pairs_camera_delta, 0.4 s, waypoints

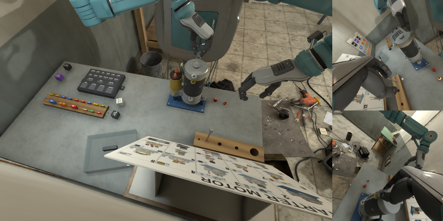R 123 -214 601, 5 55 83, 81 46 -36, 2, tips 16 34 125, 16 57 125, 7 45 64. L 266 -47 493, 4 52 85, 100 0 -4, 36, tips 15 -21 124, 24 -72 125, 6 -72 125. Base. Camera 668, -4 -52 -85

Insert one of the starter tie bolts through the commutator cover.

R: position x=+2 y=+1 z=+2 rotation rx=+0.0 ry=-1.9 rz=+1.2 grip=-2 thumb thumb_x=+0 thumb_y=+6 thumb_z=-2 index index_x=+0 index_y=-5 index_z=-1 middle middle_x=+0 middle_y=+0 middle_z=-1 | L: grip=+1 thumb thumb_x=+0 thumb_y=+0 thumb_z=+0 index index_x=+0 index_y=+0 index_z=+0 middle middle_x=+0 middle_y=+0 middle_z=+0 | base forward=+0 left=+0 turn_left=+0.0
